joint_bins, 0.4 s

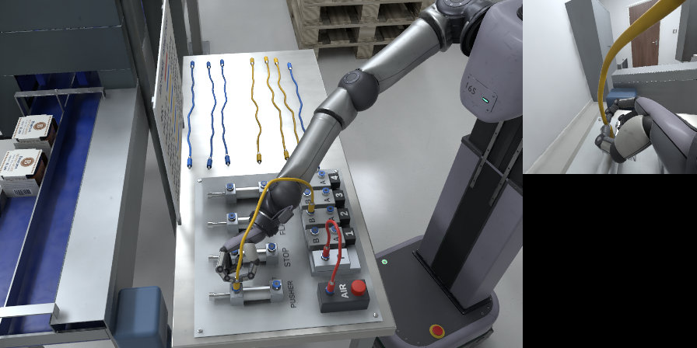R joints 64 3 99 36 23 12 -62, 722 89 69, 35 78 -52, 91 -41 0, 0, tips 18 31 89, 21 46 92, 5 37 53, -8 35 48. Torso joints 846. Base. Camera 878 550 893, -29 -62 -73, -91 42 -1

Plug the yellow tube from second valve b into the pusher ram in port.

131 135 129 143 127 138 130 0 128 128 128 128 128 128 128 128 128 128 129 127 128 128 128 128
